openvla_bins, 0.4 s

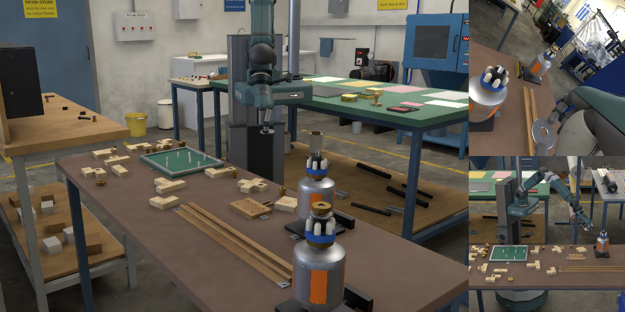R 89 -64 1250, 2 96 28, -8 28 -96, 21, tips 17 21 107, 17 71 107, 7 44 65. Base. Camera 569, -2 -96 -29

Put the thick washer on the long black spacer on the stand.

197 134 77 127 105 121 16 128 128 128 128 128 128 128 128 128 128 128 128
